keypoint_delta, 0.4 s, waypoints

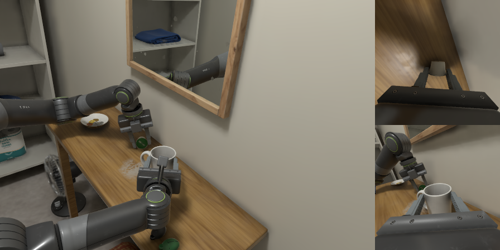R -31 494 627, 0 14 99, 100 0 0, 67. L -118 556 811, 21 97 9, 96 -22 19, 44. Camera 581, 4 50 87, 100 -9 0

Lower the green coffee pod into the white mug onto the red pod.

R500500501504500500495500500 L494481509503499472514498465
